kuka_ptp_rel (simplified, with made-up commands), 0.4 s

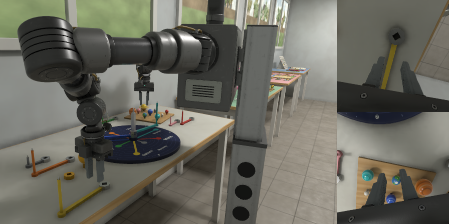R joints 107 48 -126 109 -65 3 -143, 480 -371 122, 0 0 -100, 93 36 0, 26. L joints 96 62 -125 135 -66 -18 -123, 328 374 64, 0 0 -100, -98 20 0, 32. Torso joints 716. Base. Camera -93 995 469, 29 -92 -26, -95 -30 3

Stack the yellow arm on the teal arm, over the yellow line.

R: PTP_REL {A1 -0.01, A2 -0.06, A3 0.01, A4 -0.07, A5 -0.01, A6 0.04, A7 -0.01}
L: PTP_REL {A1 -2.34, A2 -0.57, A3 -0.08, A4 -1.66, A5 1.56, A6 -1.47, A7 -1.36}
